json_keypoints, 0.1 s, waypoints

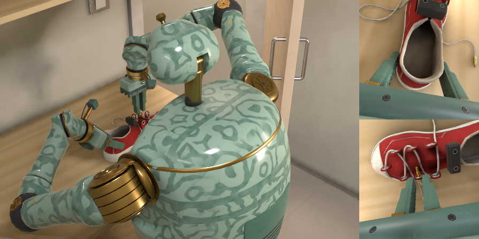R 478 -217 106, 1 1 -100, 7 100 1, 13. L 464 -81 59, -4 -74 -67, -100 6 0, 63. Base. Camera -557 746 1041, 55 -61 -57, -75 -66 -1
{"right": {"points": [477.4, -217.9, 225.7, 476.9, -233.1, 105.6, 479.3, -200.6, 105.9]}, "left": {"points": [469.4, 7.7, 139.4, 422.4, -78.8, 59.0, 505.6, -84.2, 59.4]}, "base": [0.0, 0.0, 0.000]}

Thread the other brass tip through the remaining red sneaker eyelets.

{"right": {"points": [465.0, -217.0, 223.4, 464.3, -232.3, 103.3, 466.8, -199.7, 103.6]}, "left": {"points": [469.2, 7.3, 139.0, 427.2, -79.5, 58.7, 500.6, -84.2, 59.1]}, "base": [0.3, 0.1, 0.001]}
